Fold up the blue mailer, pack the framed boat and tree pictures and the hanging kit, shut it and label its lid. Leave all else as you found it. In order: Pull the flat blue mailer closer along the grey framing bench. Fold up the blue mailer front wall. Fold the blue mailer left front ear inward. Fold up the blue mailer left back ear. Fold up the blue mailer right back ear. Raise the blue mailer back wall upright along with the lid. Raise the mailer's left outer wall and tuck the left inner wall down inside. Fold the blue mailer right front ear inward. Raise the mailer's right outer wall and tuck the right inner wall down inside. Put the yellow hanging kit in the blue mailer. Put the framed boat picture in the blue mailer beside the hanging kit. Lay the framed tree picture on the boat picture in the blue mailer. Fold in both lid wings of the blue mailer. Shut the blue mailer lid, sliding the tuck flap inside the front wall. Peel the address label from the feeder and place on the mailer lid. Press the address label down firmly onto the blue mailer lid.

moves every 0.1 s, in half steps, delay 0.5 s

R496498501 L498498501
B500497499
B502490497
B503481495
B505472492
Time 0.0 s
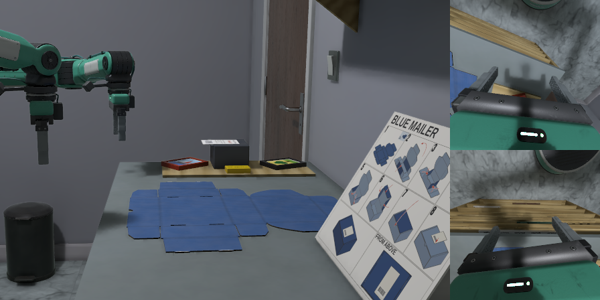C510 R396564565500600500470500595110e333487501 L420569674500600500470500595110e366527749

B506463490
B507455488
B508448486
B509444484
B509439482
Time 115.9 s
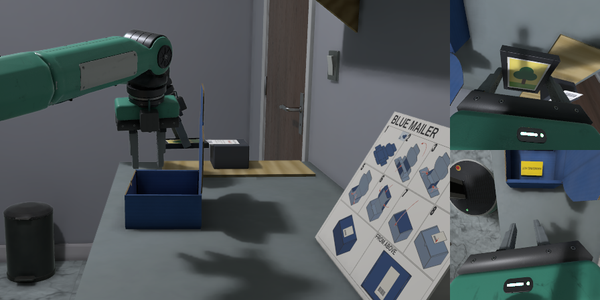C510 R461555514498597526597495524036e410516425 L470567643540591510475500597090e380522700

L455498411500510500500
L467500408499510502500e541498470
R498498499 L484502407499510502500e553490456
L501502405500508500500
L506500400500508500500
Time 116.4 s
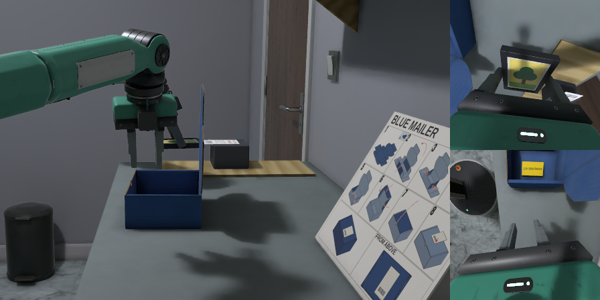C510 R460555514498597526597496524036e410516425 L465567635540591509478500598090e381522699

L506498400500510500500
L504500402498510499500
L505502404499508498500e553498431
L512518410501508498500e550502430
L517530422500508500500
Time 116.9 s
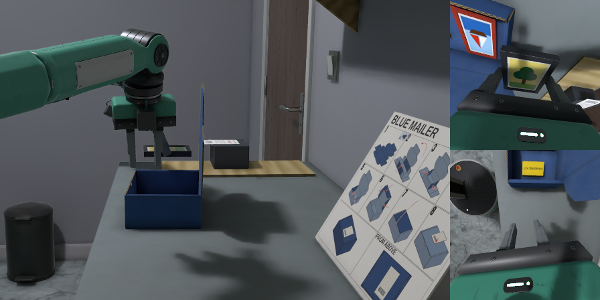C510 R460555514498597526597495524036e410516425 L462567609540592506487499599090e395521687

L510522453
L501506488
L497498503
hold
hold
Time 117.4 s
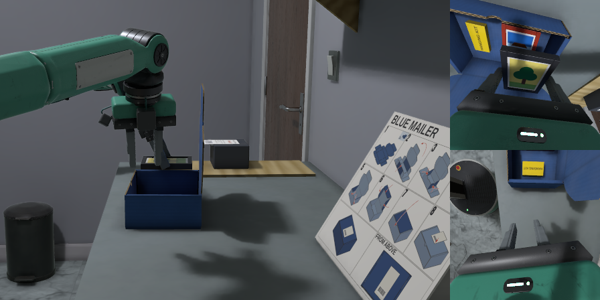C510 R460555514498597526597495524036e410517425 L465572583540592503495499600090e410522668

hold
hold
L499498504
hold
hold
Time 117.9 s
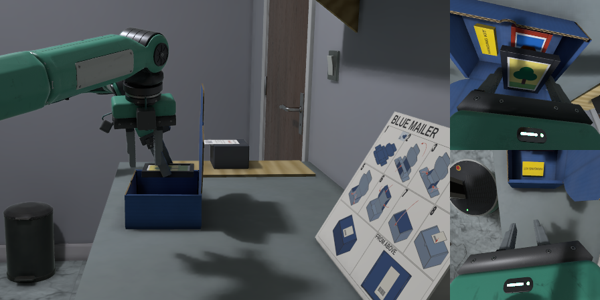C510 R460555514498597526597495524036e410517425 L466573581540591502495500600090e411523667

hold
L494526500
L490554499500498500500
L492566500
L496562501
L498546501
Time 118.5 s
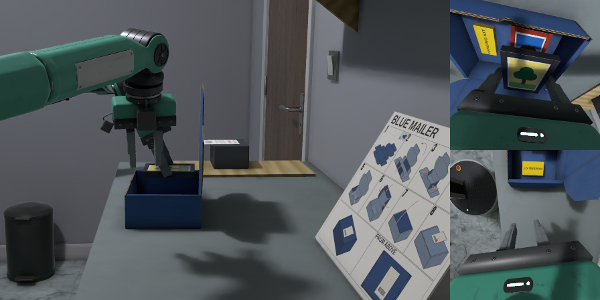C510 R460555514498597526597495524036e410517425 L466573581540591502495500600090e411523667

L498528501e500510500
L498512501e500504500
Le500504500
hold
hold
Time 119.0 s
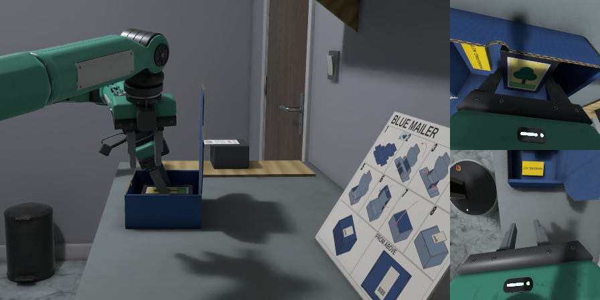C510 R460555514498597526597495524036e410517425 L465589581540592503494500600090e411532666

L498500501500500500512
hold
hold
hold
L498492499
L498458499
